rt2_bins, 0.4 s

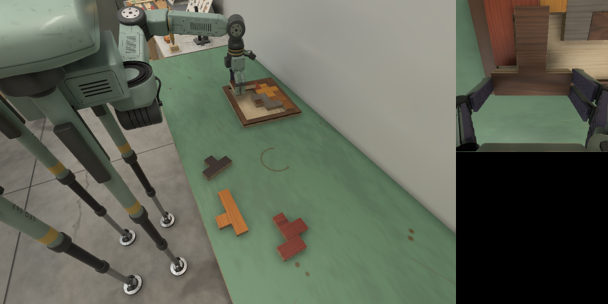R 637 231 63, 1 -1 -100, -12 -99 1, 107. Base. Camera 270 -562 598, 24 62 -75, 92 -39 -2

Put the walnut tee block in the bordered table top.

0 127 131 121 127 129 132 49 128 128 128
